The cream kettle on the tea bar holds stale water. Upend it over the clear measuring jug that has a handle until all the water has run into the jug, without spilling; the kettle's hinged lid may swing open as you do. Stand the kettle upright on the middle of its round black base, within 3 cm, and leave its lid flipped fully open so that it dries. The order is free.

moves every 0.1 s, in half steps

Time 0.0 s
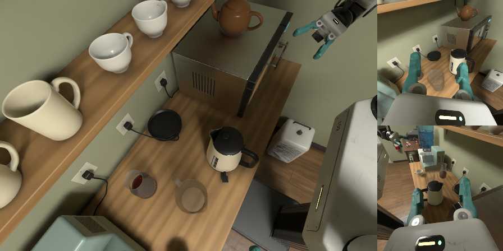C563 R577594359419519444441468574072e593524343 L515605237477515596591538516072e537521203

R502498499 L502498499500500500476
L504508505499502498500
L509524511498504496500
L515548526496508495500
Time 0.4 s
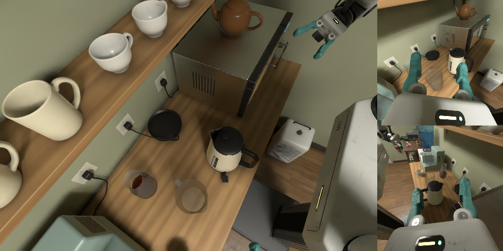C563 R577594359419519444441468574072e593524343 L516609238479515597592537514062e535523202

L523572540493512492500
L530588553489516489500
L533590556488518487500
R502500499 L539590560487520484500e445566509
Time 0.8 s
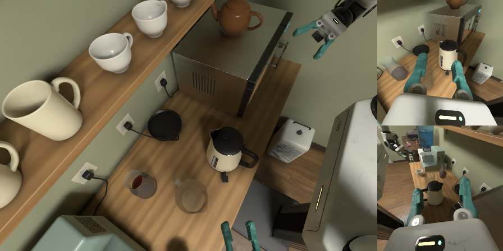C563 R577594359419519444441468574072e593524343 L522627250492523597596530500048e523535202

L545584562487522484500
L547580563484524483500
L550578564484524483500
L551574566484524483500
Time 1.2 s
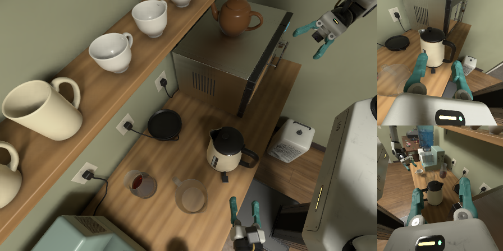C563 R577594359419519444441468574072e593524343 L531645263512531594597517482048e513550208

L551572568484526481500
L551572568484526481500e470562564
L549574567484524483500e477566566
L542570561486522486500e485564564
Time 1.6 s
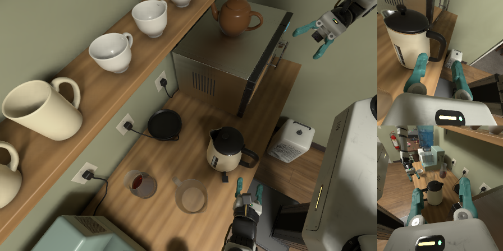C563 R577594359419519444441468574072e593524343 L542661278534538586593501463048e506564221

L533562554489516489500
L523548540493510492500
L514530524
L507514512
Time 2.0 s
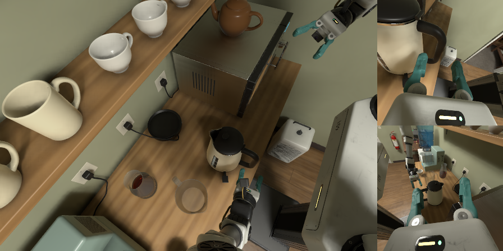C563 R577594359419519444441468574072e593524343 L546670286541539582590494457048e505574230

hold
L501500497
hold
hold
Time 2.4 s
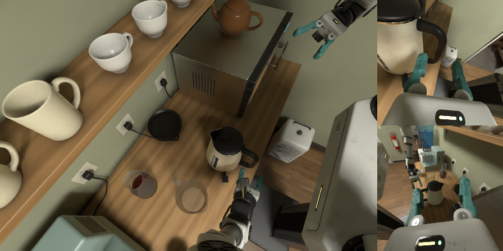C563 R577594359419519444441468574072e593524343 L546670286541540582590495457048e505575231

hold
hold
hold
L503498497
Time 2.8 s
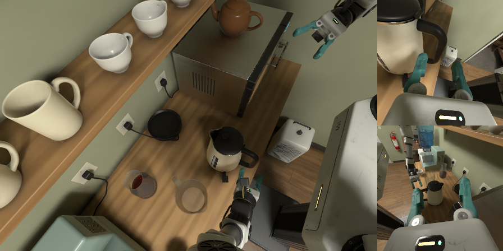C563 R577594359419519444441468574072e593524343 L546670286541540582590495457048e505575231

hold
L501498497
hold
hold
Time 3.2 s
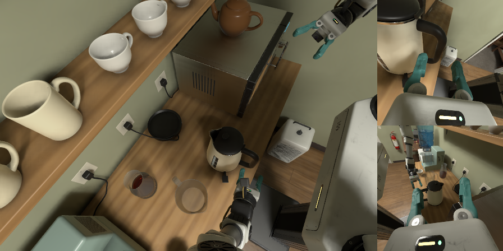C563 R577594359419519444441468574072e593524343 L546670286541540582590495457048e505575230

L507506506500502500500
L510516515500504500500
L518530527500506500500
L521540537500508500500
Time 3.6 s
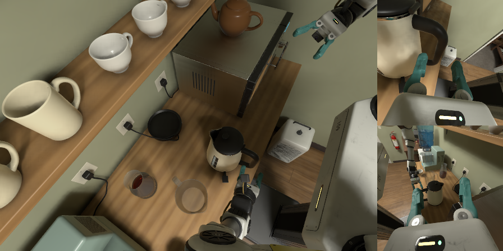C563 R577594359419519444441468574072e593524343 L548675291544539581589494454048e505578233

L525544540500510500500
L524542538499508503500
L523534536499506503500e511538521
L522526532500502500500e510534515
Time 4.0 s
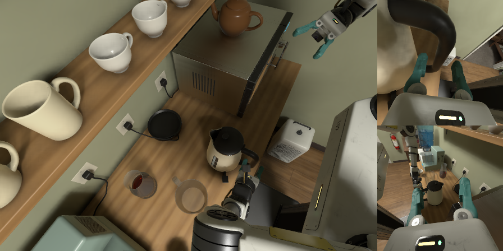C563 R577594359419519444441468574072e593524343 L553683299548540578586495449048e508588240

L519520527
L515514522
L510508515
L507504508
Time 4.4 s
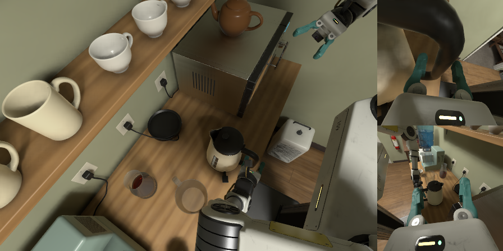C563 R577594359419519444441468574072e593524343 L556686304548540578586494450048e509592243

hold
hold
L499498498500500500460
L499498498500500500460
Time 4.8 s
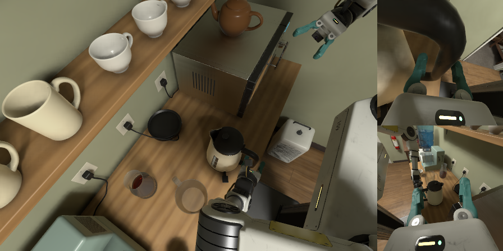C563 R577594359419519444441468574072e593524343 L556686304548540578586494450048e510593244

L501498497501500502460
hold
L501500497500500500460
hold
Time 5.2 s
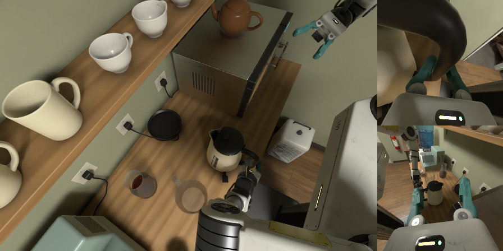C563 R577594359419519444441468574072e593524343 L556686304548540578586495450015e510593243

hold
hold
hold
hold
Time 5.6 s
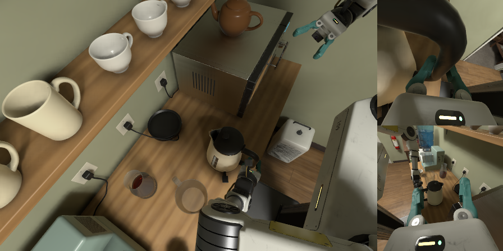C563 R577594359419519444441468574072e593524343 L556686304548540578586495450015e510593243

L501494497501500502500
L501488497
L501476497505500507500
L503466497506500510500
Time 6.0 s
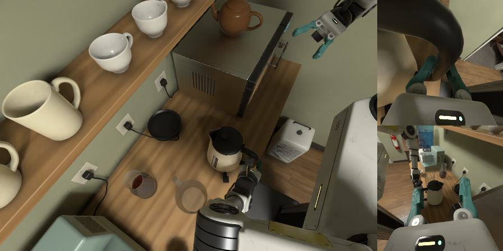C563 R577594359419519444441468574072e593524343 L556684304547540578586496450016e509591243

L501460497510500515500
L500456500512500519500
L497452499510500515500
L498456496506502510500e494476479
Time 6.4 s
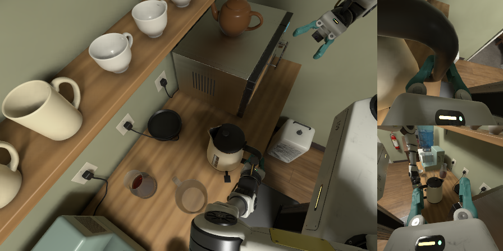C563 R577594359419519444441468574072e593524343 L556675304545540580587503450016e507585240

L498468496e497484486
L499480498
L499488498
L501492497505500507500
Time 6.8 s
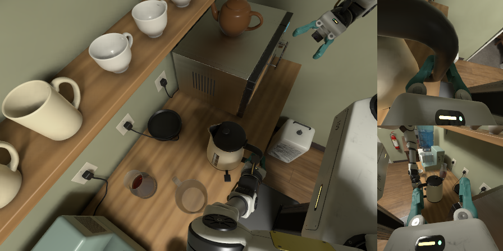C563 R577594359419519444441468574072e593524343 L556672304545540580586503450016e506582238

hold
hold
hold
L503490501503498507500
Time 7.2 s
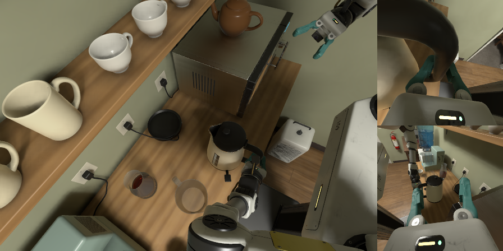C563 R577594359419519444441468574072e593524343 L556672304545540580586503450016e506582238

L506482504503496507500
L511468511506492510500
L515454516506488510500
L515436522505482507500
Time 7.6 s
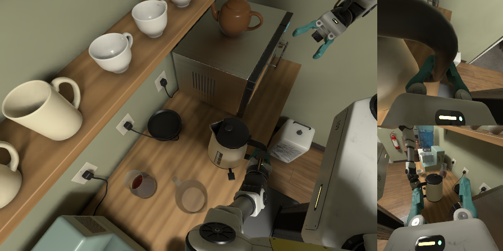C563 R577594359419519444441468574072e593524343 L558666307538540583590505456017e506581235

L512424523503480503500
L505428517498480496500
L497440510495482489500
L491452504496484484500
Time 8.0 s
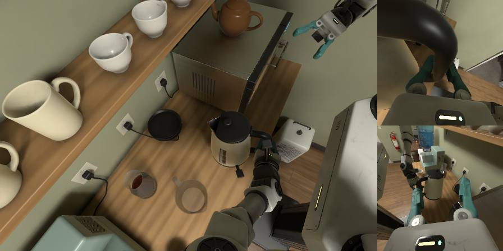C563 R577594359419519444441468574072e593524343 L559653311530540586595494470017e505574231

L487458499498484484500
L484462493497486482500
L484466492496486480500
L483470490497486482500
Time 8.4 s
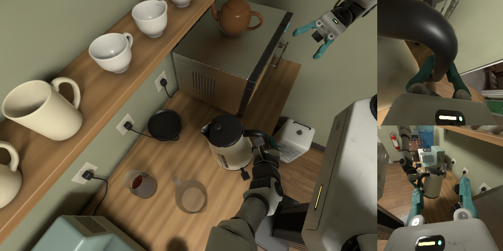C563 R577594359419519444441468574072e593524343 L556646311529539588594473481016e505571224

L484472487499488481500
L481472484499488481500e508500441
L481474484498488479500e516520427
L481476480498488479500e524528415
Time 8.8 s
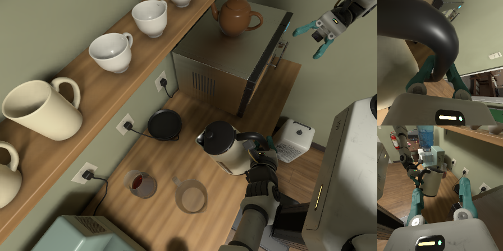C563 R577594359419519444441468574072e593524343 L552641308529535589588455489016e507573211

L482478477497488477500e539548400
L481480475497488477500e584604367
L477480475498486479500e617626368
L475478469502486480500e616594408
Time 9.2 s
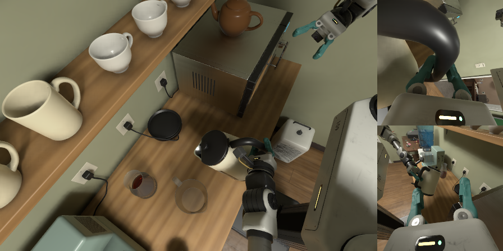C563 R577594359419519444441468574072e593524343 L548638304527531591578437498015e524594185

L478480466502488478500e584542442
L482480466501488476500
L482482466501488476500
L484482461502486478500
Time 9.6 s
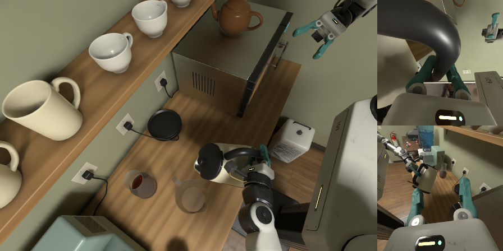C563 R576594359419519444441468574072e593524343 L544634297525525594564423503015e541602174

L486482456502486478500
L489484453501486480500e553478470
L494486453503488481500e548474474
L495488457503490486500e542472476
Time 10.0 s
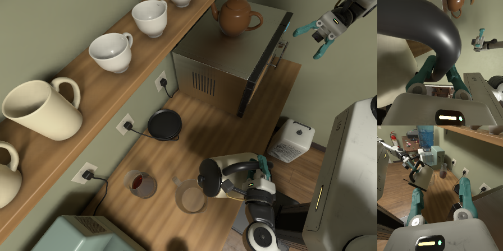C563 R577594359419519444441468574072e593524343 L542632288519519596550414507015e554600168

L498490462502490488500e536472481
L501492471500494494500e523474486
L503494481500496496500e510480494
L503496490e503488497
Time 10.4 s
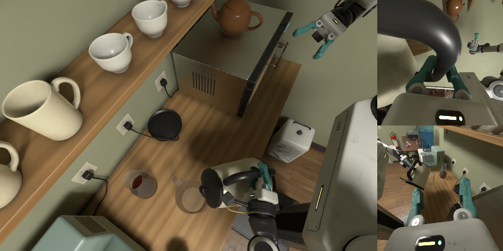C563 R577594359419519444441468574072e593524343 L541631283516517597545411508015e560595164

Le501494497
hold
L502496499498500501500
hold
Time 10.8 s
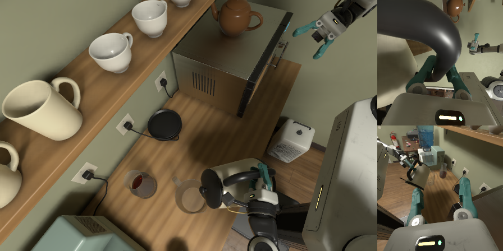C563 R577594359419519444441468574072e593524343 L541631283516518597544411509015e560595164

hold
L499492498499500498500
L493488499500500494500
L482480499502498488500e482490503
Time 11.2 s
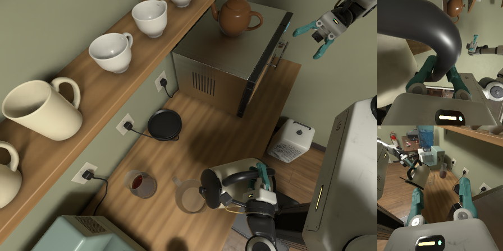C563 R577594359419519444441468574072e593524343 L539630283517517597541409509015e559594164

L472474501504498483500e480494504
L466472501505498481500e479498506
L466472501505498481500e477496507
L471474499504498483500e482492503
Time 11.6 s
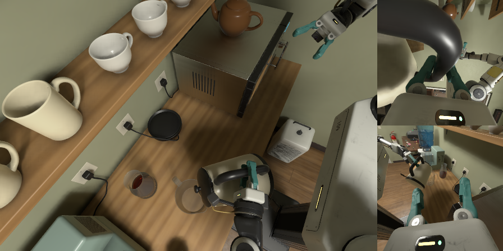C563 R577594359419519444441468574072e593524343 L532625283518511598527404506015e554594165

L478480498503496486500e484492504
L484484498502496488500
L487486499503496490500
L488486498503498492500
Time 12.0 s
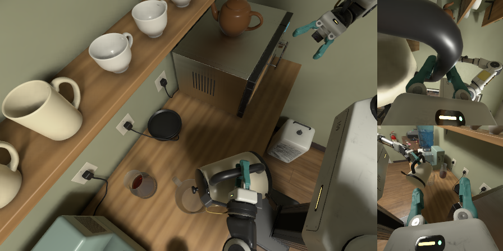C563 R577594359419519444441468574072e593524343 L528623283516507598519402504015e552593166

L488488498503498490500e493498503
L490488497503498490500e488490503
L490488497503498490500e488490503
L490488497503498490500
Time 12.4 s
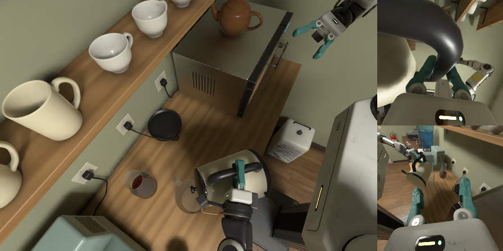C563 R576594359419519444441468574072e593524343 L525621283516504599512401502015e551592166

L490488497503498490500
L490488497503496490500
L490488497503496490500
L490488497503498490500
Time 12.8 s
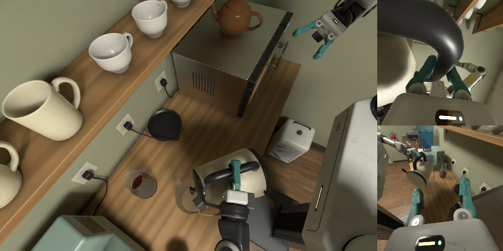C563 R577594359419519444441468574072e593524343 L523620283514502599506400501015e550592166

L490488497503498490500e493496503
L488490498503498490500e488492503
L490490497503498490500e490492502
L490490496503498490500e494496502
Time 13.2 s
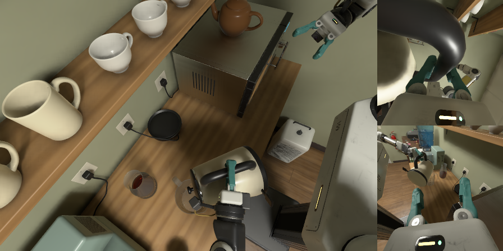C563 R576594359419519444441468574072e593524343 L520619283512499599500400499015e549591167

L490488496504498490500e498500501
L490488496504498488500
L490490496504498490500
L488490496504498490500
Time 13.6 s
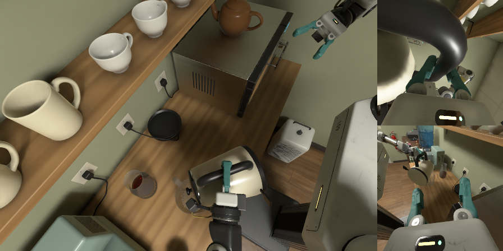C563 R577594359419519444441468574072e593524343 L517617282511496599493400497014e548591167

L488488498504496490500
L488488498504496490500
L490488496504498490500e493496503
L490490496504498490500e488490503
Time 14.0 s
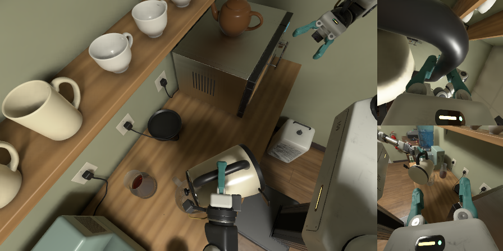C563 R577594359419519444441468574072e593524343 L514616282509493599487401494014e548592167

L488490496503498490500
L487490495503498490500
L487490495504498490500
L488490496504496490500
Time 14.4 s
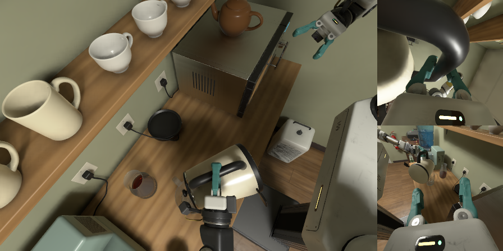C563 R577594359419519444441468574072e593524343 L510615281507491599482402492014e546591167

L488488496504496490500
L485488495504498488500
L484490492505498487500
L477490492507496484500e493498503
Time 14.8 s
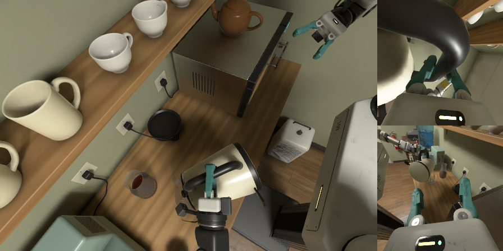C563 R577594359419519444441468574072e593524343 L506614279504487599474404489014e546591168

L472488490508494484500e490492502
L466488486510494481500
L461488484510494477500
L456488481509494475500
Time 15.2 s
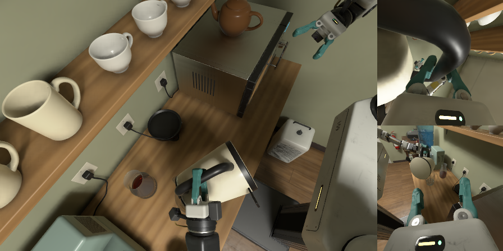C563 R577594359419519444441468574072e593524343 L498612277498481598462409482014e544590168

L452490478511492474500
L454494478512492476500
L459496480511492478500
L472496485508494484500
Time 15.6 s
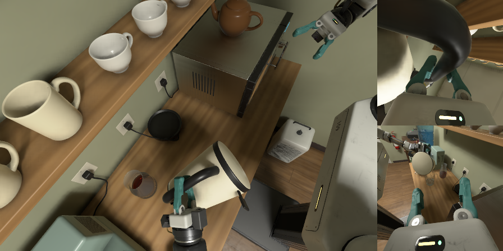C563 R576594359419519444441468574072e593524343 L488612272490476596450417474014e542591169

L485496491506496489500
L496494495
L502494499
hold
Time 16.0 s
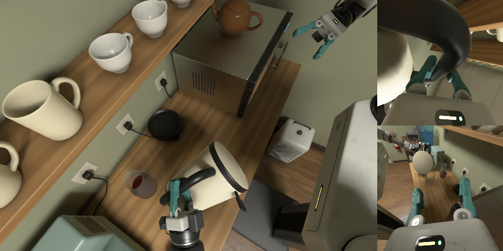C563 R577594359419519444441468574072e593524343 L487612271488475596449419472014e542592170

hold
hold
hold
hold
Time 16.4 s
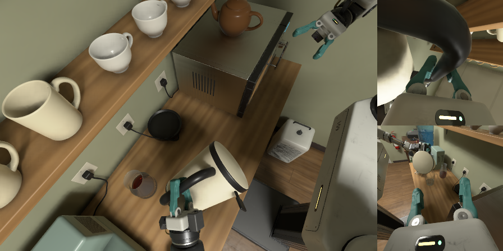C563 R577594359419519444441468574072e593524343 L487612271488475596449419472014e542592170

hold
hold
hold
hold
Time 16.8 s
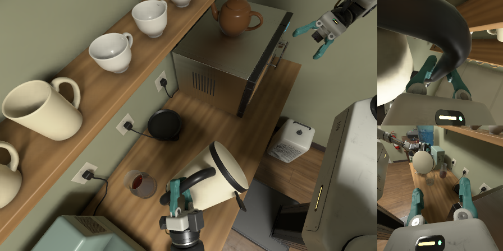C563 R577594359419519444441468574072e593524343 L487612271488475596449419472014e542592170

hold
hold
hold
R504498498500500500470 L506492510500500500500e499506503
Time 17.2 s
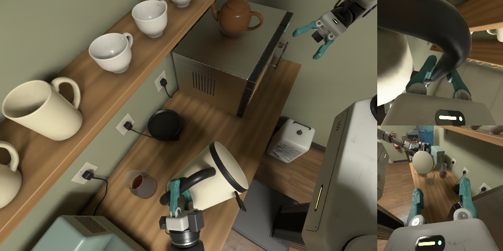C563 R577594359419519444441468574072e593524343 L487612272488475596449418472014e542592170

L512488523498502505500e493506505
L523482545494504511500e485504510
L529480560490506519500
L534482568486506525500e463486520
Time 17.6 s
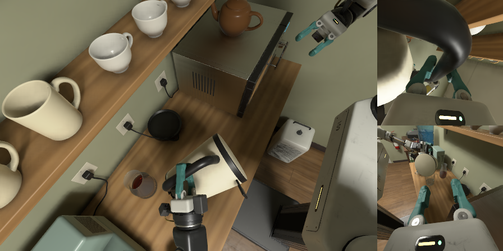C563 R577594359419519444441468574042e593524343 L491609282494480598461410479014e539593172

L538488571486506529500e457482522
L540496566484508530500e460488525
L539502560484508530500
R504502498 L536510552485508532500
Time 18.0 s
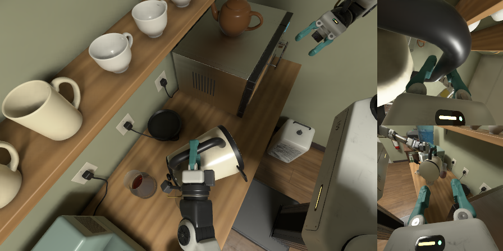C563 R577594359419519444441468574042e593524343 L498610296502492600484402492014e532590176

R505512496501502497500e509500505 L536516546487508531500
R505536491501504493500e512506513 L536522541487508531500
R505560487502508488500 L537528537487506531500
R506578483501510482500 L535534533486506534500
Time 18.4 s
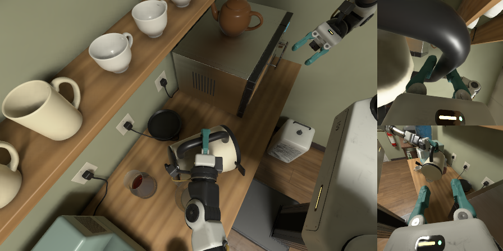C563 R577604357418524448443471577042e593526346 L505616304508503600509400502014e526591181

R502588480502512480500 L534538530488508533500
R495594478504514477500 L535540527488508533500
R490594476504516472500 L533544523488506533500
R485592474503518471500 L532546521488506535500
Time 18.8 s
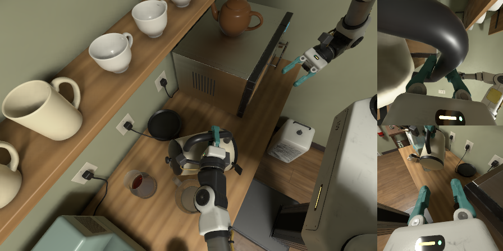C563 R575621353418537455446479581042e588534350 L511625310510513599531406509014e523593186

R479586474505518470500 L532548519488506535500
R468578474504520468500 L534550519488508535500
R457568474504520468500 L532552519488508535500
R450552477504520468500e470488465 L530550520489506537500
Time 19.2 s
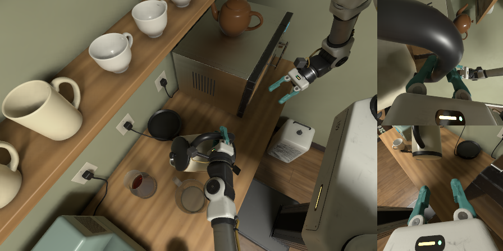C563 R567640348424557468455489589042e580538348 L518638315510524596558419514014e520597191

R447542476504518468500e526462489 L529546518489506537500
R446528479504516472500e595446526 L528540517491506532500
R446512485505516476500e616454537 L526538517492504527500
R447498491505514476500e582470521 L527536519492504527500
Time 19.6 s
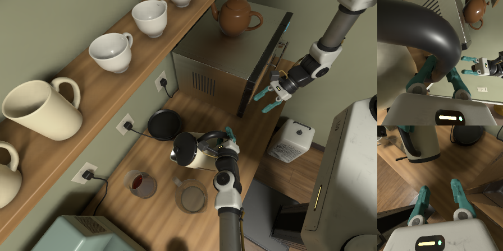C563 R555646344434572479464495593042e593531350 L523647320507532595574435516014e519602197

R433490489505516474500e543480504 L526538522491506532500
R412484486504518472500e511484489 L526544526491506536500
R403474484503518471500e489486479 L527546530492506538500
R401464484504516472500e473486472 L530542535492506538500
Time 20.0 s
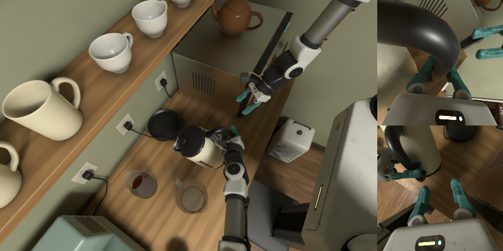C563 R536642341448584488475499597042e597527349 L528657326503538593589456515014e518607205

R405456485505516474500 L532538541492506538500e485510569
R409452488504516477500 L533536545492506540500
R416450489502514480500 L533530549494506539500
R427454491501510482500 L529524551494506537500e490498586
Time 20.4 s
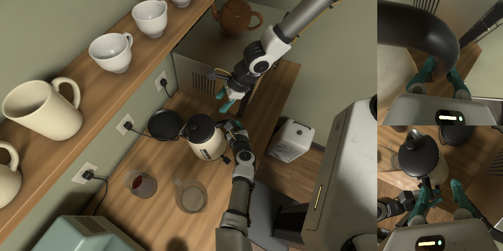C563 R517633339462592494486500599042e589525342 L535665337497541591597481512014e517611219

R443462493501508487500 L525516546495504535500e484484588
R461472494501506493500e471500471 L520508539496504528500e486476581
R477482496502504495500e479498474 L514504529496502521500e491476562
R488488496e485500484 L509498516498502516500e495480545
